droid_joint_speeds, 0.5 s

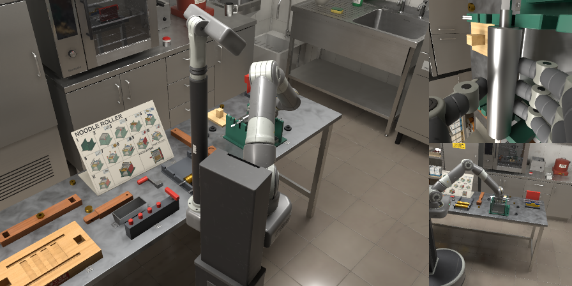R joints -32 48 -22 91 70 65 40, 677 385 1002, 14 75 -65, -12 -64 -76, 30, tips 0 -26 176, 30 27 178, 0 27 178, -30 27 178. Torso joints 816. Base. Camera -876 -477 2115, 66 47 -59, 58 -81 1

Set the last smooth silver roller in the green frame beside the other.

[-0.02, 0.04, -0.02, 0.00, 0.05, 0.01, -0.05, 0.90, 0.000, 0.000, 0.000, 0.000, 0.000, 0.000, 0.000, 0.000, 0.000, 0.000, 0.000, 0.000, -0.001, 0.000, 0.000, 0.000]
